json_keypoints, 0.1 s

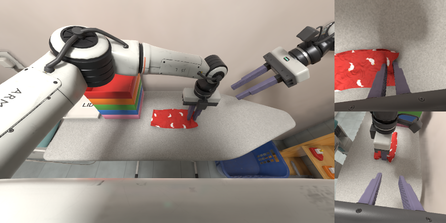R 460 -277 1029, -1 64 -77, 100 1 0, 44. L 424 -116 892, 1 6 -100, 0 -100 -6, 17. Base. Head 0 55. Camera 141 0 1343, 58 0 -82, 0 -100 0
{"right": {"points": [460.7, -353.9, 1120.8, 427.7, -277.0, 1029.0, 491.8, -276.6, 1028.7]}, "left": {"points": [423.7, -122.5, 1012.3, 424.4, -134.3, 891.4, 424.3, -97.5, 893.5]}, "base": [0.0, 0.0, 0.000], "head": [0.001, 0.959]}

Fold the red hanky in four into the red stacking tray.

{"right": {"points": [461.3, -353.8, 1120.6, 428.2, -276.9, 1028.7, 492.3, -276.5, 1028.4]}, "left": {"points": [423.6, -120.0, 1007.1, 424.3, -128.2, 886.2, 424.2, -94.0, 888.7]}, "base": [0.2, 0.0, 0.000], "head": [-0.001, 0.958]}
